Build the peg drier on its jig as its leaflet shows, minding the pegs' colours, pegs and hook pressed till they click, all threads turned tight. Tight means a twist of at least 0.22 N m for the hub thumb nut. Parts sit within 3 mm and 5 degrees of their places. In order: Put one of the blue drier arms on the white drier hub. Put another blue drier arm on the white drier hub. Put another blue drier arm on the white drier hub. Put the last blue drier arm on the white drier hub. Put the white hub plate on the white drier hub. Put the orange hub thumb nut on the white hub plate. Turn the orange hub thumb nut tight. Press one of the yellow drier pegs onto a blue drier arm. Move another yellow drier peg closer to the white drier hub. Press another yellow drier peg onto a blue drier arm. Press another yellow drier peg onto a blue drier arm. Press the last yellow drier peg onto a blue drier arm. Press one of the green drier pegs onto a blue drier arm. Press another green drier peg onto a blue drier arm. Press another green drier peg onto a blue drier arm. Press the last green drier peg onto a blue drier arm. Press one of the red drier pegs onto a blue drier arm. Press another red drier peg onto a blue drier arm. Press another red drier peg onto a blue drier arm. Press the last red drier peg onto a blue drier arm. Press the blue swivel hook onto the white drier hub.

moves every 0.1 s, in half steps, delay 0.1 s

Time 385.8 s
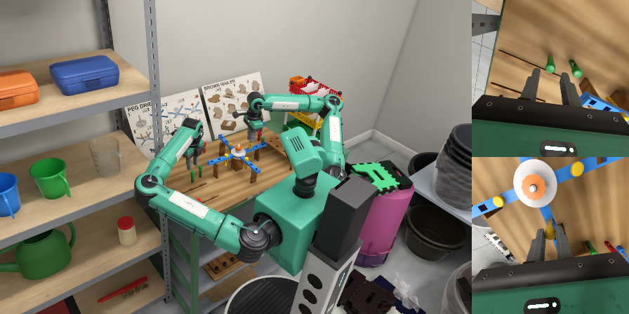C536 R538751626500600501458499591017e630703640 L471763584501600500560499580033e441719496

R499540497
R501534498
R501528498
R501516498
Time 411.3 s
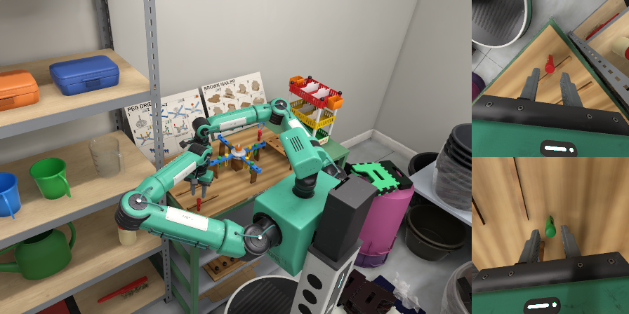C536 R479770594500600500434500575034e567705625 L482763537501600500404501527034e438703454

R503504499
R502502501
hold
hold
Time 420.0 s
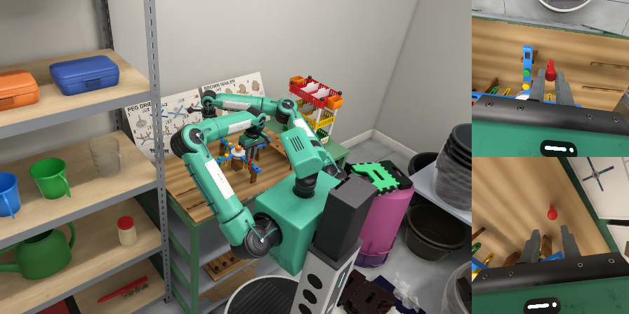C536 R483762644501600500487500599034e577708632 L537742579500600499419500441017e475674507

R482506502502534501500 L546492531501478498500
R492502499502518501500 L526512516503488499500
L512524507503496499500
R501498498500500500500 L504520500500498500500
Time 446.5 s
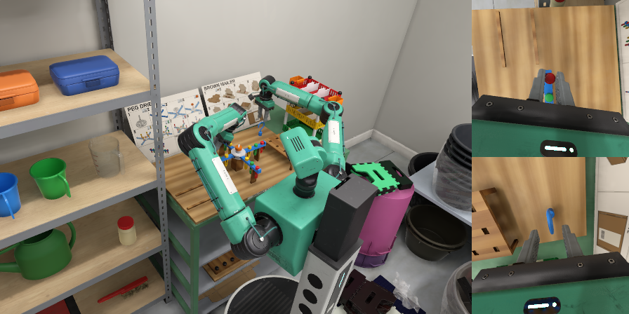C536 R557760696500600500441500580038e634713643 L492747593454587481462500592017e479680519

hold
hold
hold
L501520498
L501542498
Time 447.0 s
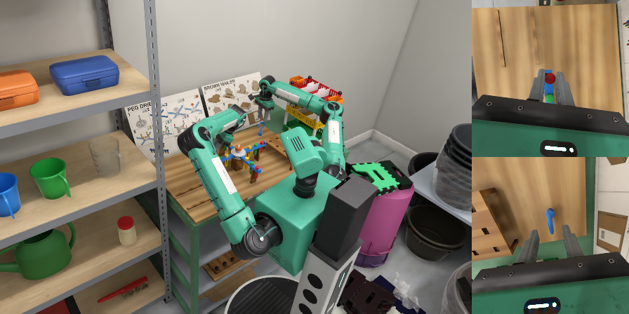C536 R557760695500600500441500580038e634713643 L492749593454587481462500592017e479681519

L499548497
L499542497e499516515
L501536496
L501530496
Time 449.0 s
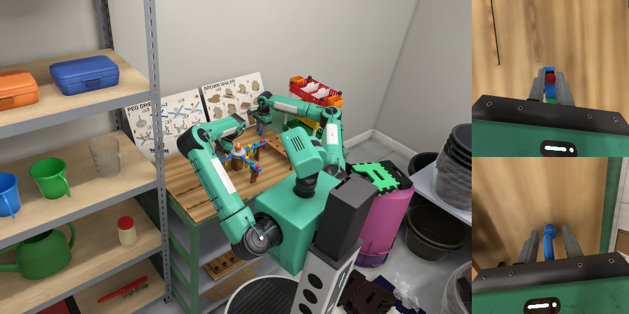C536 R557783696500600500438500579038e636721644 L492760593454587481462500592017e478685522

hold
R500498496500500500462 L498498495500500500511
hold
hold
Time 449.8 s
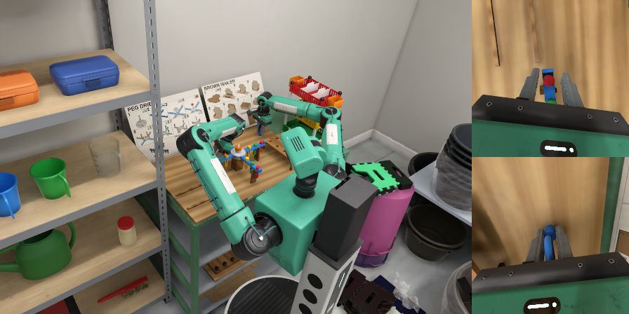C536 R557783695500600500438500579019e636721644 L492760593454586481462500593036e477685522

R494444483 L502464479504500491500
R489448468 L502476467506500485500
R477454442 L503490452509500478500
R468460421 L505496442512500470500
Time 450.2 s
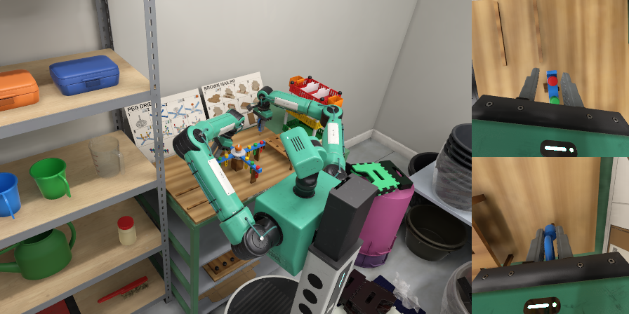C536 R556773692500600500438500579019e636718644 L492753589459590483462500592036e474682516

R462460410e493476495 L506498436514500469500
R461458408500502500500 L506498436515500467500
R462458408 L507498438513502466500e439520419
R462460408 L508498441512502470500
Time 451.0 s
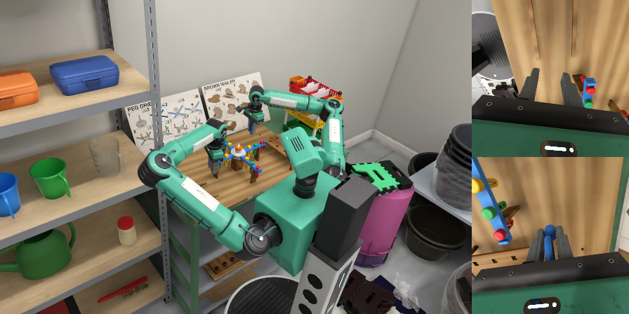C536 R540756655500600500440500580019e632708641 L494753567499600500463500593036e450688485

R462460408e461470491
R462460408499502502500e457468490
R462458408e456466487
R462460408e452466486
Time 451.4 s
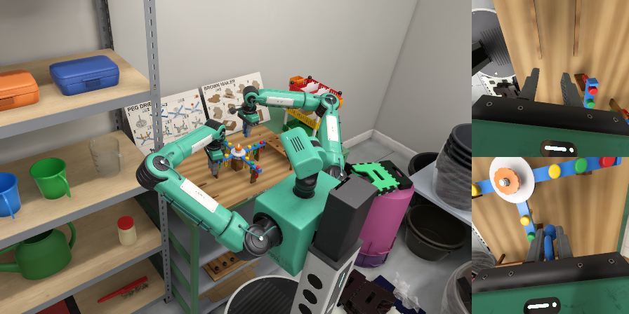C536 R531747633500600500441500581019e622698638 L494753566500600500462500593036e450688484

R468468421e454472486
R475480437e462478487
R484500459
R493514478500502500500
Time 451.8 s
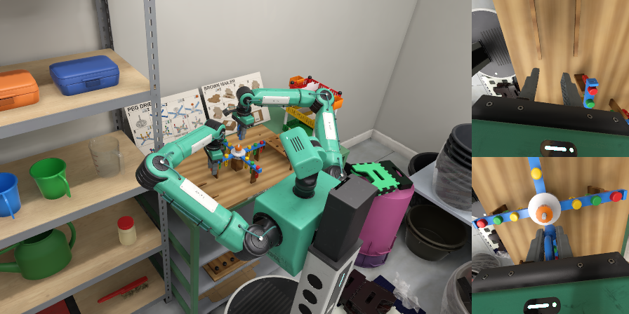C536 R524742618500600500441500581019e615693636 L494753566500600500462500593036e450688484

R499514491
hold
L501498498
hold
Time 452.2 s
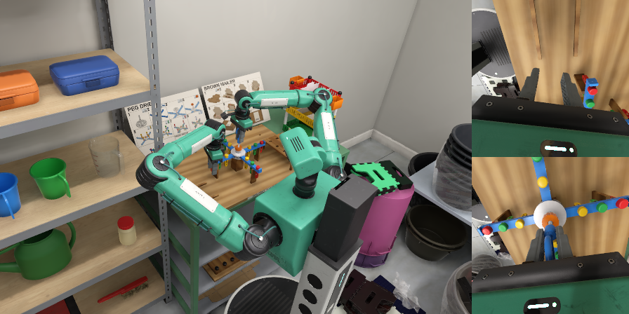C536 R523744616500600500442500581019e615694636 L494753566500600500462500593036e450688484

hold
R499504497500496500500
R499508497500494500500
R501510498
R501510498
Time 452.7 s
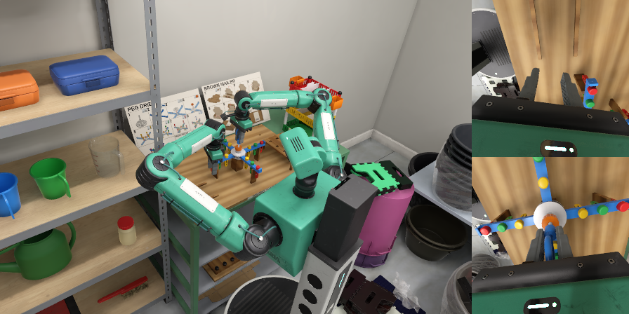C536 R523745616500600500439500580019e614694636 L494753566500600500462500593036e450688484

R501510498
R501508498
hold
R501500496
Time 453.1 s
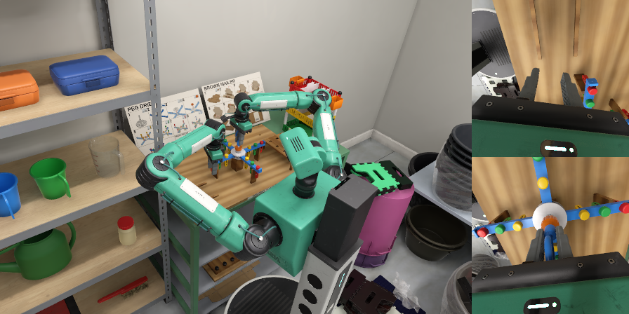C536 R523748616500600500439500580019e614696637 L494753566500600500462500593036e450688484

hold
R501498498
R501500498
R501512498
R501522498
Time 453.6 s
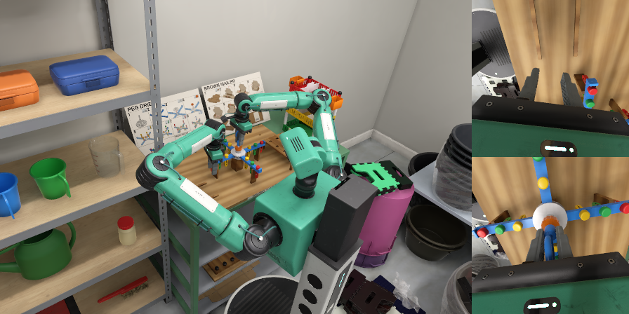C536 R523748616500600500439500580019e614696637 L494753566500600500462500593036e450688484

R501516498
R501516498
hold
hold
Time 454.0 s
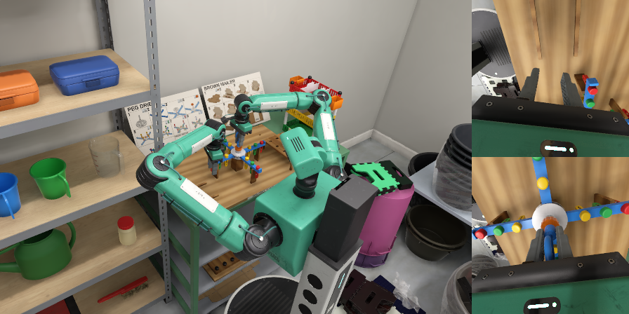C536 R523749616500600500439500580019e614696637 L494753566500600500462500593036e450688484

R501506498
R501498498500500500515
R501496498500500500500
hold
hold
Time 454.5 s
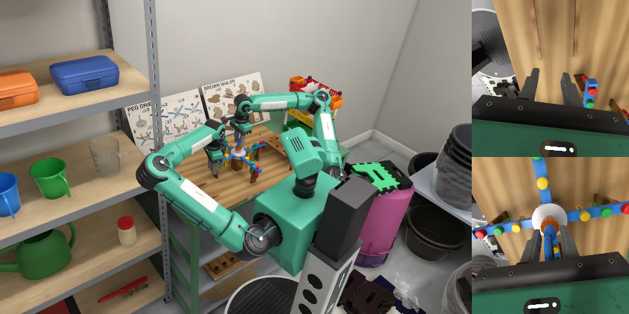C536 R523749616500600500439500580034e614696637 L494753566500600500462500593036e450688484

R501494496 L500496496500500500524
R501474496 L490490492
R501450498 L480480486
R501422496e496468483 L468468477
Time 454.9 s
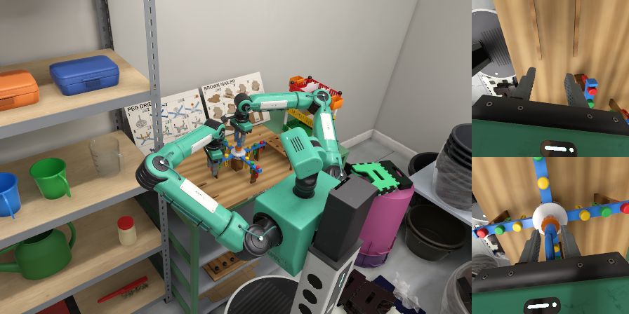C536 R523747616500600500439500580034e614696637 L493752566500600500463500593059e449688483

R503406497500500500526e495462479 L463464475
R508412501e498470482 L466468476
R513436509e504482489 L476478484
R532462527 L490488494
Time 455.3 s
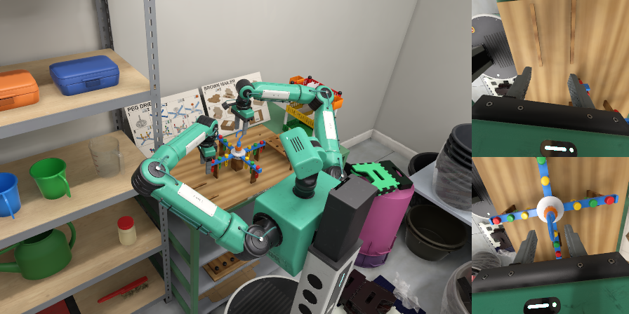C536 R524729616500600500440500580056e615689633 L486745561500600500462500593060e448688475

R554480542 L499496497
R573488556
R581490563 L503498499
R584492567e570526508
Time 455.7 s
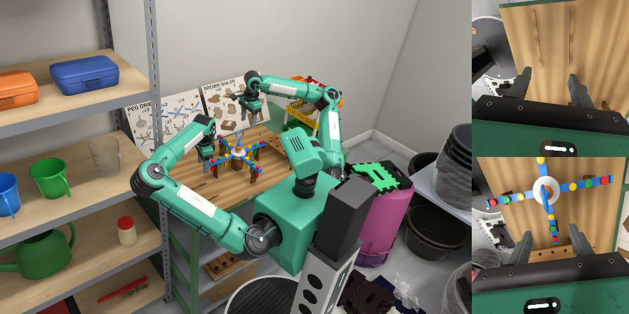C536 R534724625500600500439500580060e624691634 L484744560500600500463500593060e447688474

R584492567e568524503
R582492566e564528501
R577492562e557520496
R562494550e545504489
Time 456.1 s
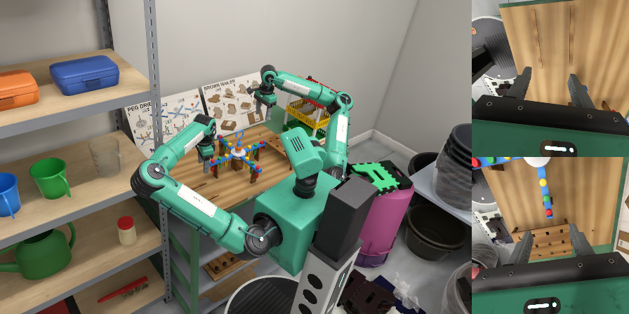C536 R552722640499600500439500580060e640697635 L485744561500600500462500593060e447688474

R543494534e529502492
R520496514
hold
hold
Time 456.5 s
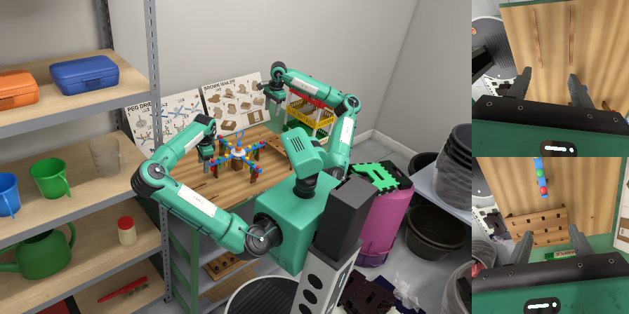C536 R562721648499600499439500580060e648699634 L485744561500600500462500593060e447688474

hold
hold
hold
hold
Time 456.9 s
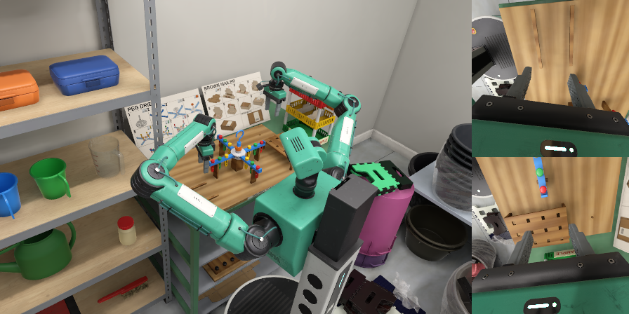C536 R562721648500600500440500580060e648699634 L485744561500600500462500593060e447688474

hold
hold
hold
hold
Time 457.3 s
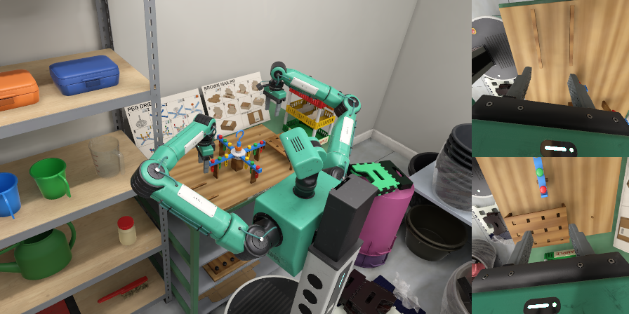C536 R562721648500600500440500580060e648698634 L485744561500600500463500593060e447688474

hold
hold
hold
hold
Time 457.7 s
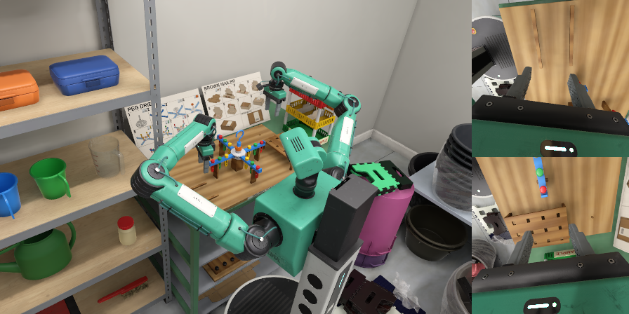C536 R562721648500600500440500580060e648698634 L485744561500600500463500593060e447688474

done
